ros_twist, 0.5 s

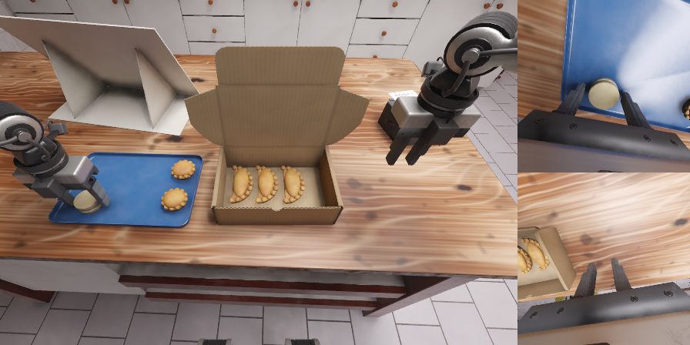R 425 -275 127, 0 0 -100, 0 -100 0, 28. L 394 373 23, 0 0 -100, 0 -100 0, 66. Base. Head 0 52. Camera 116 0 472, 62 0 -78, 0 -100 0

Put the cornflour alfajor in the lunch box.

right_twist: {linear: {x: 0.000, y: 0.000, z: 0.000}, angular: {x: 0.00, y: 0.00, z: 0.00}}
right_gripper: {position: 0.028}
left_twist: {linear: {x: 0.001, y: 0.000, z: -0.002}, angular: {x: 0.00, y: 0.00, z: 0.00}}
left_gripper: {position: 0.061}
cmd_vel: {linear: {x: 0.000, y: 0.000}, angular: {z: 0.000}}
head: {pan: 0.00, tilt: 0.00}
